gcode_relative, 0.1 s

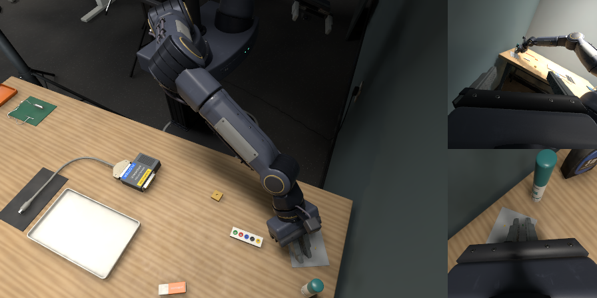R 700 -514 19, 55 -26 -79, -43 -90 0, 13. L 394 98 198, 43 -90 -7, -84 -42 33, 110. Camera 650 -744 695, -34 45 -82, 82 58 -2

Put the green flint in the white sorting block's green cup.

T1 G91 G1 X0.0 Y0.0 Z0.0 A0.0 B0.0 C0.0 S0.0
